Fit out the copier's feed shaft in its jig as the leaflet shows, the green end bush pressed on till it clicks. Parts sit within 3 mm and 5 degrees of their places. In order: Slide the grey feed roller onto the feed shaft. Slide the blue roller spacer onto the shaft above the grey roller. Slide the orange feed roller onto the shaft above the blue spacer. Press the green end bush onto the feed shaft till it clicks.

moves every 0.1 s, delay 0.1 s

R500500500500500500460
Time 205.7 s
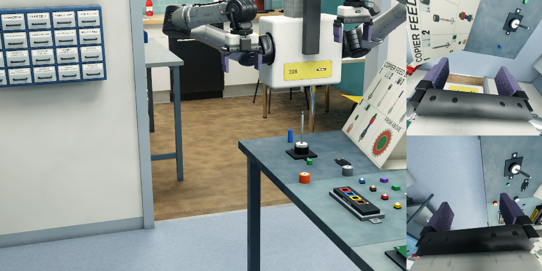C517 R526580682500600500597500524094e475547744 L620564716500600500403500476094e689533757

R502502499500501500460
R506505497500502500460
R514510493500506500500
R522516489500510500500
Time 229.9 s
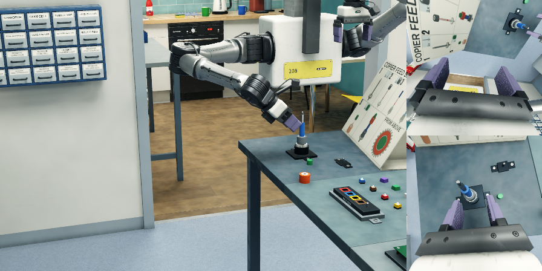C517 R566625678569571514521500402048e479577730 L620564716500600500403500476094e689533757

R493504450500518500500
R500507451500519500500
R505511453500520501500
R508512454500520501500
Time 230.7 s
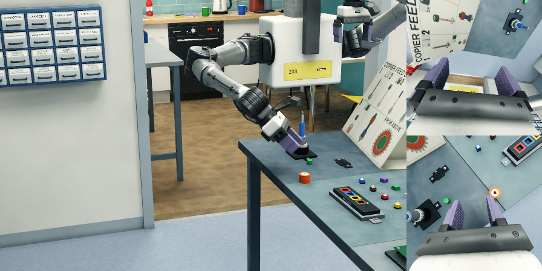C517 R565631639568571479470501405048e496580719 L620564716500600500403500476094e689533757

R513514473500505500500
R508512484
R504508492
hold
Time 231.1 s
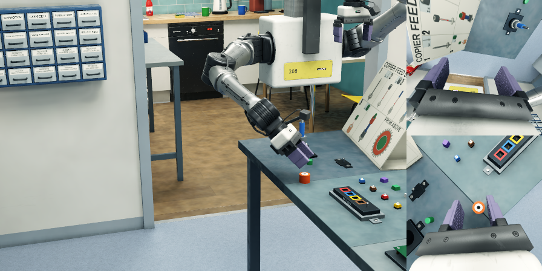C517 R569637627566571473462501408048e509585713 L620564716500600500403500476094e689533757

hold
hold
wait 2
R501504500
R501508499
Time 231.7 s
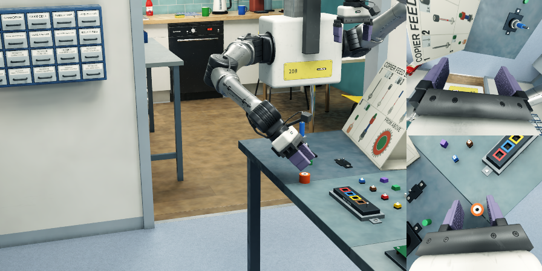C517 R570638626565571473461500408048e511586712 L620564716500600500403500476094e689533757

R502514499
R501518500e504515499
R501517500e503513501
R500512500e502509501
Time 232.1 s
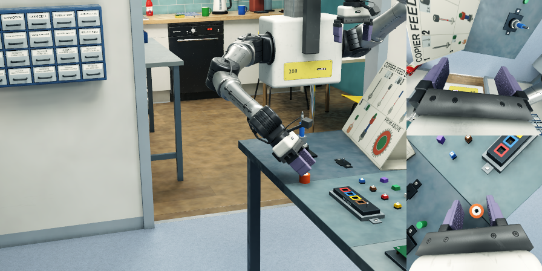C517 R570643625565571473461501408048e512590712 L620564715500600500403500476094e689533757

Re501504501
hold
R500500500
hold
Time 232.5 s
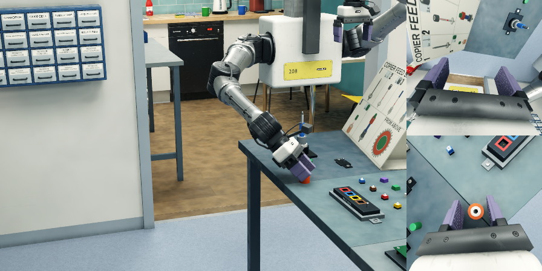C517 R570646625565571473461500408048e513592712 L620564716500600500403500476094e689533757

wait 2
R500500500500500500460
R500500500500500500460
R500500500500500500460
hold
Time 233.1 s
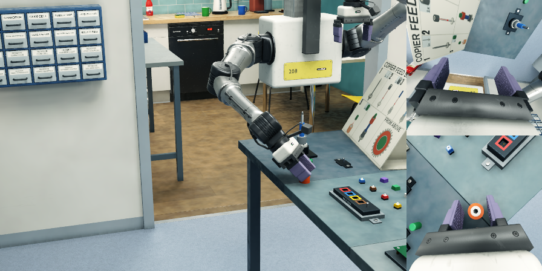C517 R570646626565571473461500408048e513592712 L620564716500600500403500476094e689533757

R500500500500500500460
R500500500500500500463
hold
hold
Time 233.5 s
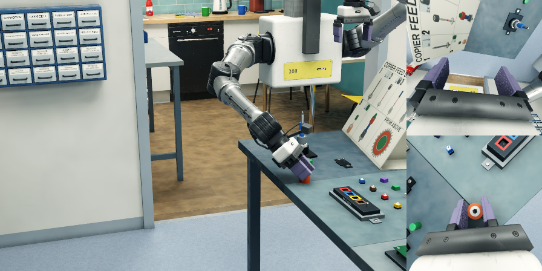C517 R570646625565571473461500408029e513592712 L620564716500600500403500476094e689533757

R500498501
R500494502
R500487506
R499480512
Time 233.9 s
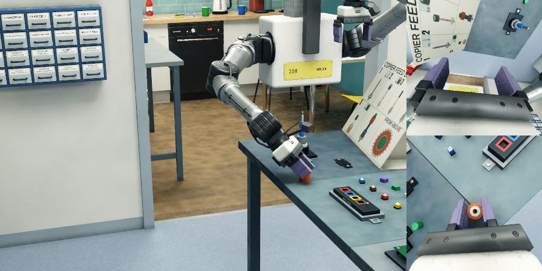C517 R571645626565571473461500408028e512592712 L620564716500600500403500476094e689533757

R498474522500498500500
R498471533500495500500
R499471541500491500500
R499471545500487500500e469479515 Le500501500
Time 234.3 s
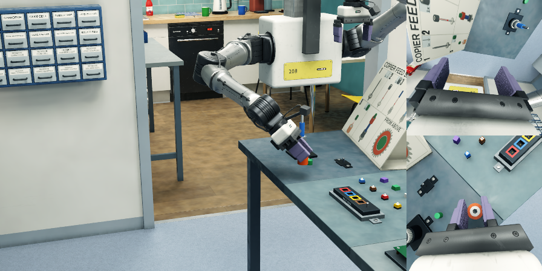C517 R570634637566571475465500406028e501584716 L620564716500600500403500476094e689533757

R500472547501484500500
R500473548501483500500
R500475548501482500500
R499475549500482500500
